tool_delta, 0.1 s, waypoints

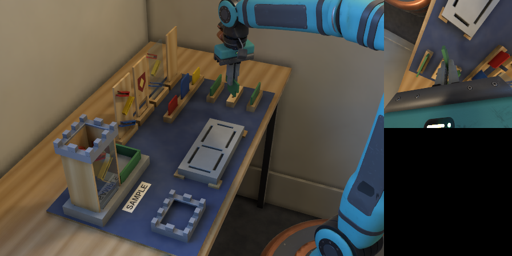R 127 705 1189, 0 100 0, -92 0 -39, 5. Camera 842, 0 60 80, 100 0 0

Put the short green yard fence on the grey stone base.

R534526498500500468495
